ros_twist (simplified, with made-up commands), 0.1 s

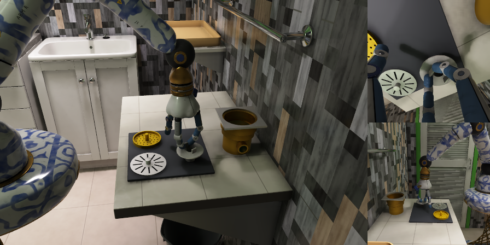R 524 64 63, 4 -6 -100, 43 -90 7, 59, tips 0 -82 147, 13 8 147, -14 7 148. Base. Camera 349 -609 528, 21 84 -50, 97 -24 1

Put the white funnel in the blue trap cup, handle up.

twist: {linear: {x: -0.012, y: 0.001, z: 0.097}, angular: {x: 0.00, y: 0.00, z: 0.26}}
gripper: {position: 0.044}
thumb: {thumb_x: 0.000, thumb_y: 0.000, thumb_z: 0.000}
index: {index_x: 0.000, index_y: 0.000, index_z: 0.000}
middle: {middle_x: 0.000, middle_y: 0.000, middle_z: 0.000}
cmd_vel: {linear: {x: 0.000, y: 0.000}, angular: {z: 0.00}}
